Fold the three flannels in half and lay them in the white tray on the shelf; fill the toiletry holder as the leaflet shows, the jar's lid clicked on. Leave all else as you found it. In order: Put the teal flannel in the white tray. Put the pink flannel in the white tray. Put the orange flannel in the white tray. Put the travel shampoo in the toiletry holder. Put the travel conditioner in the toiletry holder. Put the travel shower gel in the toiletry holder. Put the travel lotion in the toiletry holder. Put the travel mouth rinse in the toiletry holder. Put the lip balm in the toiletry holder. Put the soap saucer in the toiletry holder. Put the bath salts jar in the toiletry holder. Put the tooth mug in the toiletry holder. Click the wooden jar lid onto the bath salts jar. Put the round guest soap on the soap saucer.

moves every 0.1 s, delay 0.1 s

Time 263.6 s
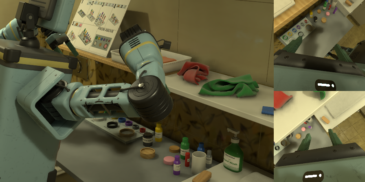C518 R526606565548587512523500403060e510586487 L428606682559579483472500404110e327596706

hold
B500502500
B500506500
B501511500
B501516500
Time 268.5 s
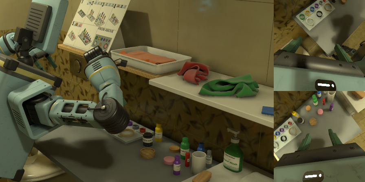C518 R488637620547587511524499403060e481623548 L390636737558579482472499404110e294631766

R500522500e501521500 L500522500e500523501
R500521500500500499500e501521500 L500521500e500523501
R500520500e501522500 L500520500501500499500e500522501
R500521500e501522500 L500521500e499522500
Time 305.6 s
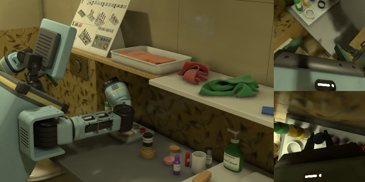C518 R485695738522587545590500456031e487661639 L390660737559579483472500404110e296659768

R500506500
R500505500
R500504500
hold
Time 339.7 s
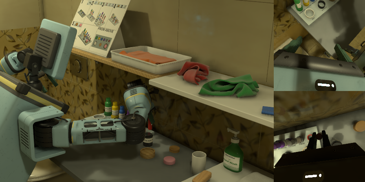C518 R519689694533590527562500422019e498659605 L390660737559579483472500404110e296659768

R484504518500495500500
R490505511500496500500
R495505505
R499504502
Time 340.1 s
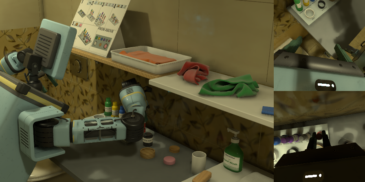C518 R512690702531590529569500427019e497660611 L390660737559579483472500404110e296659768

hold
hold
hold
R500501499
R500502499
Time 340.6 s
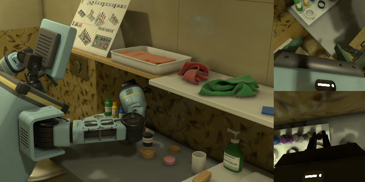C518 R512691702531590529569500428019e497660611 L390660737559579483472500404110e296659768

R500504499
R500505500
R500506500e500499499
R500507500
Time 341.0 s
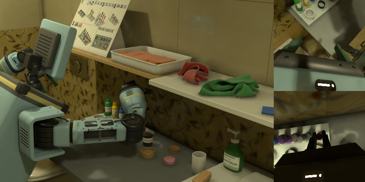C518 R512693702531590530569500428019e497661611 L390660737559579483472500404110e296659768

R501509500
R501508500
R500505500
R500504500
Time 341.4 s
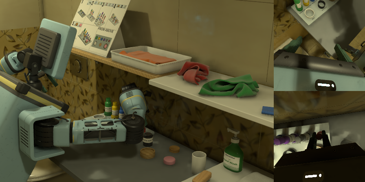C518 R512696702531590529569500428019e497662610 L390661737559579483472500404110e296659768

hold
hold
R500502500500500501510
hold
R501500501500500500500
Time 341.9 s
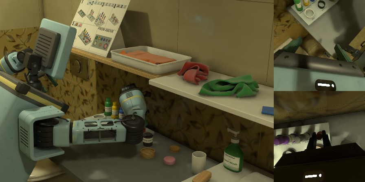C518 R512697702531590530569500428027e497662610 L390660737559579483472500404110e296659768

hold
hold
hold
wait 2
R497497497
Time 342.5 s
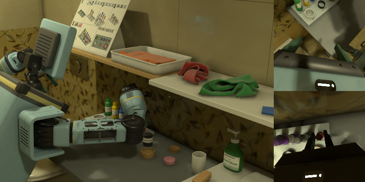C518 R512697702531590530569500428029e497662610 L390660737559579483472500404110e296659768

R493494494
R489490489
R486487484499500500509
R487487478499502501500
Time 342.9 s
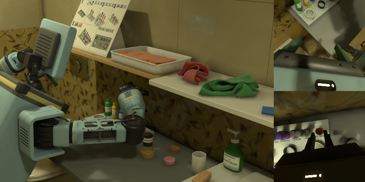C518 R508693698531590529569500428029e498661608 L390660737559579483472500404110e296659768

R489489472498503503526
R495493463496505504500
R500496457495507506527e501494471
R503499454495508507500e500496466
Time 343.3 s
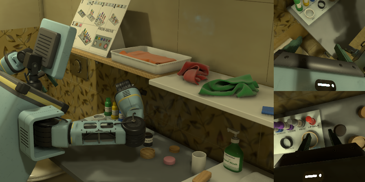C518 R504689684528593524565500424065e499660599 L390660737559579483472500404110e296659768

R504501453494508507515e498498467
R506503454495508506500e497501466 Le500500499
R507506457496507505500e495501466
R508509459496507505500 Le501502501
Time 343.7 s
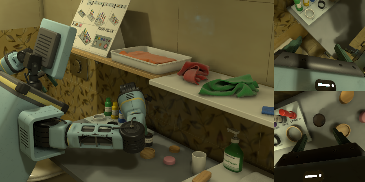C518 R506690664522596515555500416087e498659584 L390661737559579483472500404110e296659768

R510509462497506504500
R509511465498505503500
R509510468498505503500
R507507476
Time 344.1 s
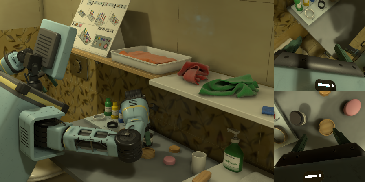C518 R510694648518598509547500412087e494660570 L390660737559579483472500404110e296659768

R504505485499502501500
R501502493
hold
R500500500
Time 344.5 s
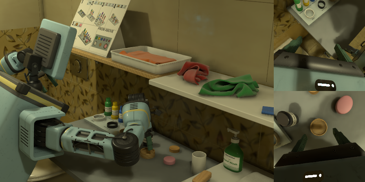C518 R512696642516598508545500411087e492661564 L390660737559579483472500404110e296659768

hold
R501501501500500501497
R503503502500500501497
R504507503500500500500
R506512503
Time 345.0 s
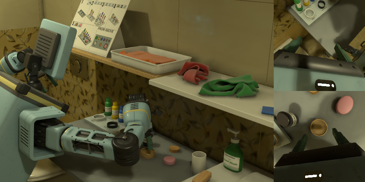C518 R512696642515599508545500411084e492661564 L390660737559579483472500404110e296659768

R507515503
R505516503
R503515502
R502511501
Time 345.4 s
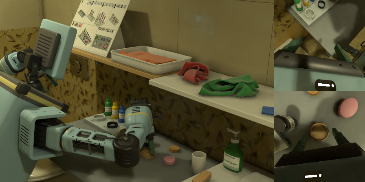C518 R515702643515599508545500411084e492663565 L390660737559579483472500404110e296659768

R501507501
hold
R500501500
hold
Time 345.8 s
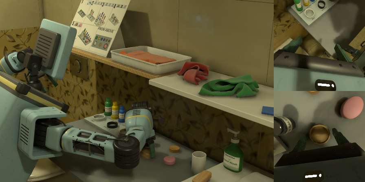C518 R515706644516598508545500411084e492665565 L390660737559579483472500404110e296659768

hold
R500500500500500500494
hold
R500500500500500500494
hold
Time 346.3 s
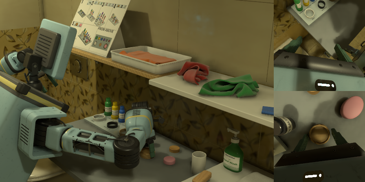C518 R515706644516598508545500411078e492665565 L390660737559579483472500404110e296659768

R500500500500500500494
hold
R500500500500500500494
hold
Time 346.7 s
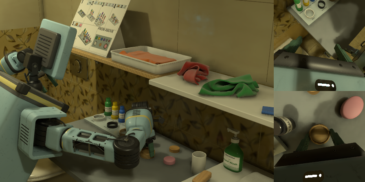C518 R515706644516598508545500411067e492665565 L390660737559579483472500404110e296659768

R500500500500500500494
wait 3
R500498500e500495500
R500495500 Le499501500
R499490501
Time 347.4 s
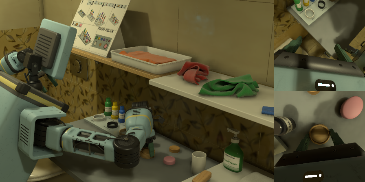C518 R515705644516598508545500411067e492664565 L390660737559579483472500404110e296659768

R497488502
R495486505500499500500
R491486508500498500500
R486488513500496500500
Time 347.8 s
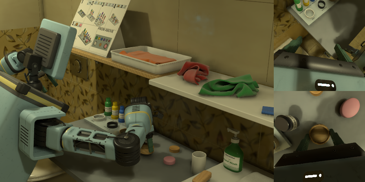C518 R514700645516598508546500411067e493662566 L390660737559579483472500404110e297659768

R482491517499495500500
R480493521500495500500
R479494524500494500500
R478496527500494500500e506495525
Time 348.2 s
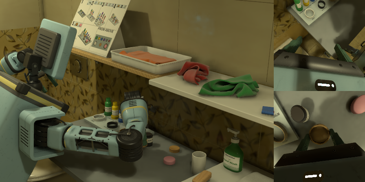C518 R506696654515598509552500415067e495661573 L390660737559579483472500404110e297659768

R479498529500494500500e506496528 Le498499499
R480498531500493500500
R482499532500493500500
R486499532501494500500
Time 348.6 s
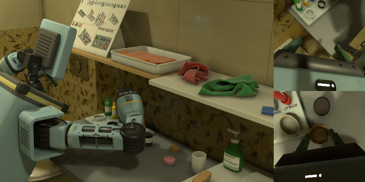C518 R497695667514598510561499421067e498661586 L390661737559579483472500404110e296659768

R490500531501494500500
R493500532500494500500
R495500533500495500500
R496501532500495500500
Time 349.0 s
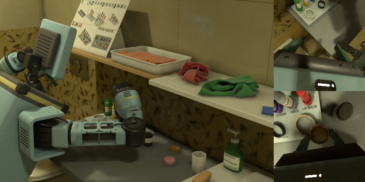C518 R492695681513599511568499426067e499661600 L390660737559579483472500404110e296659768

R497501529501495500500e497497524
R498503523501496500500
R498504516
R499504508500499500500
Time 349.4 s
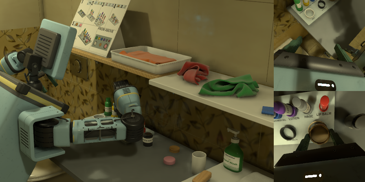C518 R491696693512599512572500431067e497660611 L390661737559579483472500404110e296659768

R500503502
hold
hold
hold
R500501500
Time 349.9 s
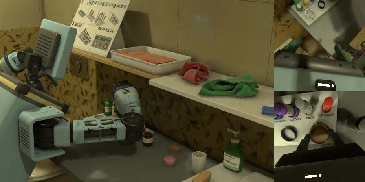C518 R491697694512598512572500431067e497661613 L390660737559579483472500404110e296659768

R500502500
R500504500
R500505500
R500506500
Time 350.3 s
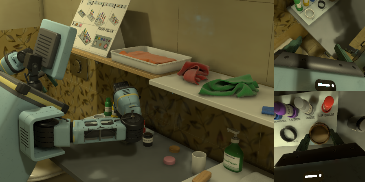C518 R491698694512599512572500431067e497661613 L390660737559579483472500404110e296659768

R500506500
R500506500
R500506500
R500505500
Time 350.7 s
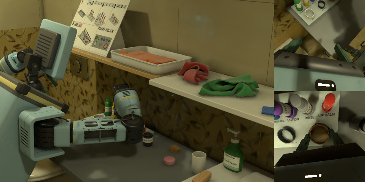C518 R491701694512599512572500431067e497663613 L390660737559579483472500404110e296659768

R500505500
R500506500500499500500
hold
hold
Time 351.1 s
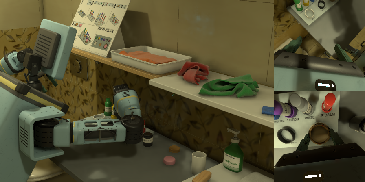C518 R491701694513598513573500431067e497663613 L390660737559579483472500404110e296659768

R500503500499500500510
R500500500
R500500501
L500500500
hold
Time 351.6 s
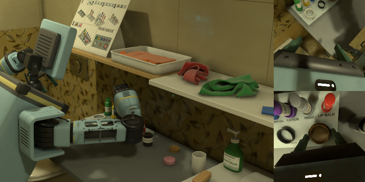C518 R491701694512598512573499431077e497663613 L390661737559579483472500404110e296659768

hold
hold
hold
R499495499
R499489497
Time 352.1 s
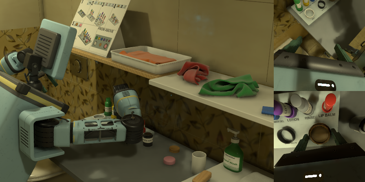C518 R491701694513598512573499431077e497663613 L390660737559579483472500404110e296659768

R500483493501501499500
R503480488503502498493
R510482479505503496500
R518486470506505494496e504492462
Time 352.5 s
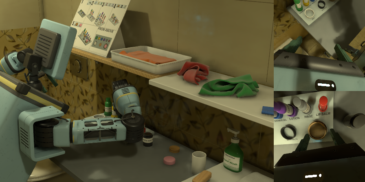C518 R492693690515598515571500430070e498660610 L390661737559579483472500404110e296659768

R524492465507507492500 Le498499499
R527497465507508492500
R527502468506507494500
R526503473505506495500
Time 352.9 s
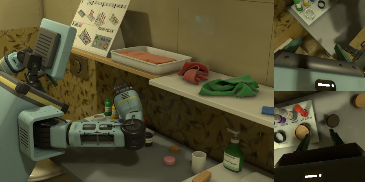C518 R503690675528593523563500423066e498659591 L390660737559579483472500404110e296659768

R520504481503505496500
R513503488501503497500
R506501494
hold
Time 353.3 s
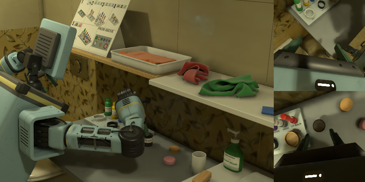C518 R510692667535591524558499419066e497661580 L390660737559579483472500404110e296659768

hold
R502503502
R505506504500500500497
R509510506
R510513508
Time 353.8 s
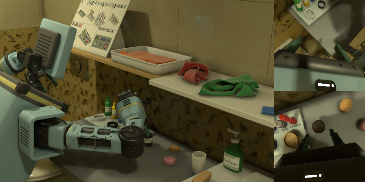C518 R511693668535591524559499419063e497662580 L390660737559579483472500404110e296659768

R509514507
R507514506
R506513504
R505511503
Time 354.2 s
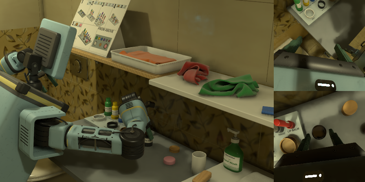C518 R515699671535591524558499419063e497664582 L390661737559579483472500404110e296659768

R503509502
R502506502
hold
hold
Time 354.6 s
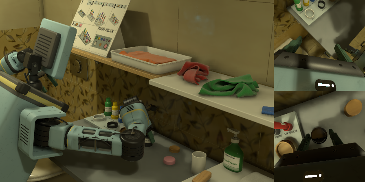C518 R517703672535591524558499419063e497666583 L390660737559579483472500404110e296659768

R500500500
hold
R500500500501500500494
hold
R500500500500500500494
hold
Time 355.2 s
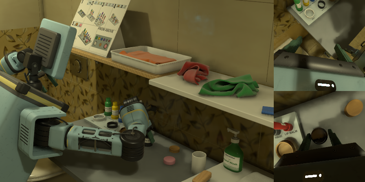C518 R517703672535590525558500419057e497666582 L390660737559579483472500404110e296659768

R500500500500500500494
hold
R500500500500500500494
Re500497500
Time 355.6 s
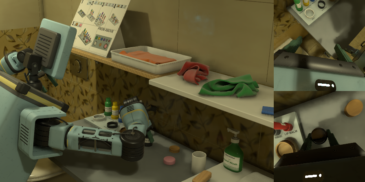C518 R517703672535590525558500419048e497666583 L390661737559579483472500404110e296659768

R500500500500500500494 Le499500500
hold
hold
hold
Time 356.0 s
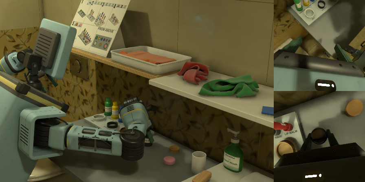C518 R517703672535590525558500419047e497666583 L390661737559579483472500404110e296659768

R500497500
R499493500
R498488500
R497485500
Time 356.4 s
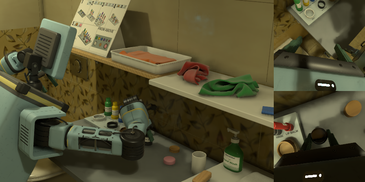C518 R517701672535590525558500419047e497665583 L390661737559579483472500404110e296659768

R494483502
R490482506500499500500
R485484510500497500500
R480487514500495500500e502491513
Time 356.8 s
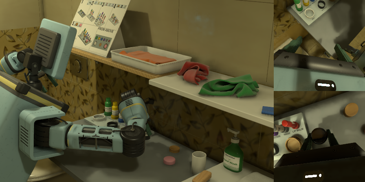C518 R513694674534590525560500420047e498663585 L390660737559579483472500404110e296659768

R477490518500494500500
R474492523500493500500
R472495528500492500500
R471498531500491500500
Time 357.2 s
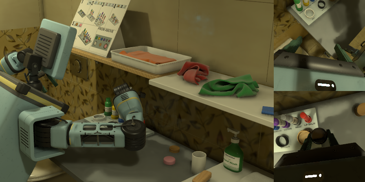C518 R503690683532590528567500426047e499660592 L390660737559579483472500404110e296659768

R470500532500490500500
R470500532500490500500e497497532
R471500532501491500500e496496530
R473499531501492500500
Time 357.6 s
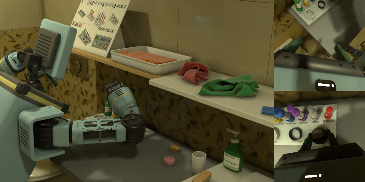C518 R490690697527591533577500436047e498660607 L390660737559579483472500404110e296659768

R475500529500493500500
R478501527500494500500
R480502525500496500500
R481502524500497500500
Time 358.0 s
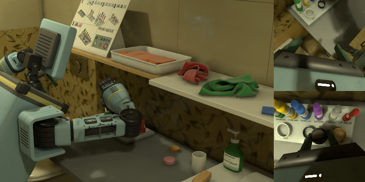C518 R479690710524591535583500444047e495659620 L390661737559579483472500404110e296659768

R483502521501497500500
R487504517e494498515
R492506511500499500500
R496506505500499500500
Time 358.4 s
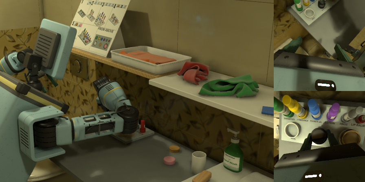C518 R473692719523590536585500447047e492659630 L390661737559579483472500404110e296659768

R498506502
R499504500
R500502500
hold
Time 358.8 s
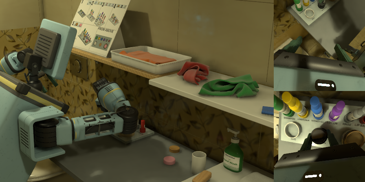C518 R472694720522590536585500448047e491660631 L390660737559579483472500404110e297659768

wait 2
R500500499
R500501499
R500503499
R501505499
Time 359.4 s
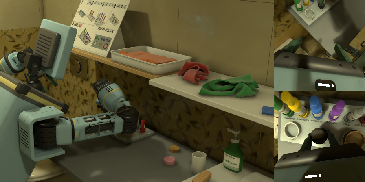C518 R472695720522590536585500448047e491661631 L390661737559579483472500404110e297659768

R501506499
R500506500
R500507501
R500506500
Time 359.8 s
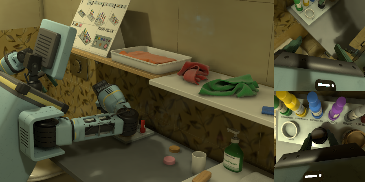C518 R472697719522590536585500448047e491662630 L390661737559579483472500404110e296659768

R500505500
R500504500
hold
hold
R500502501500500500510
